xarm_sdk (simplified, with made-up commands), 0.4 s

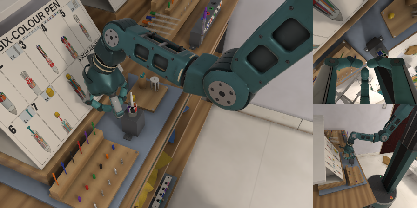R 509 -41 124, -15 -4 -99, -90 -41 15, 13, tips 0 -15 136, 13 7 136, -12 7 136. Base. Camera 146 419 760, 32 -61 -73, -89 -46 0
arm.set_servo_cartesian([509.2, -41.4, 123.6, 171.3, 1.4, -65.5])
arm.set_gripper_position(73)
arm.move_thumb(0.0, -15.0, 136.0)
arm.move_index(12.7, 7.3, 136.0)
arm.move_middle(-12.4, 7.2, 136.3)
base.move(0.0, 0.0, 0.0)

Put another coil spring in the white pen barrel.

arm.set_servo_cartesian([485.3, -5.3, 97.5, 175.4, 1.3, -48.1])
arm.set_gripper_position(75)
arm.move_thumb(0.0, -14.7, 136.0)
arm.move_index(12.9, 7.1, 136.0)
arm.move_middle(-11.7, 6.8, 136.3)
